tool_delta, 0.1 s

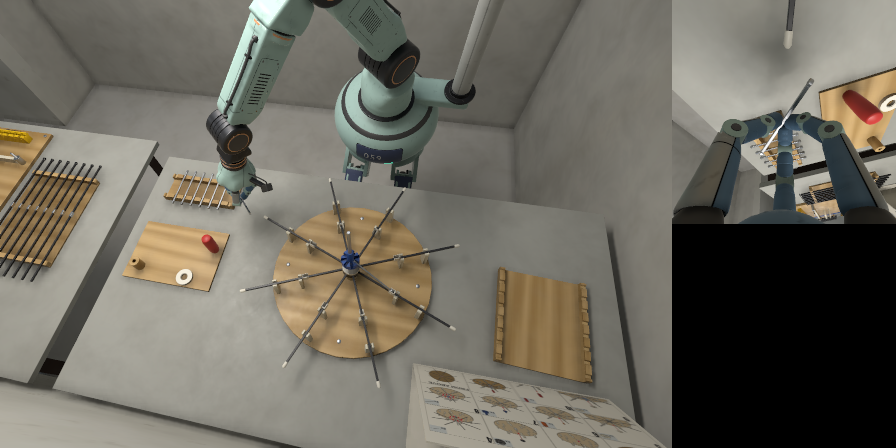R -301 831 536, -19 98 -2, -84 -17 -52, 2, tips 0 -10 146, 6 5 145, -6 5 145. Base. Camera 929, -5 88 47, 100 5 0

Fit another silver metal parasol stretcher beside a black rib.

R543462481497499481498t500509496i494495496m507494495 B500500500
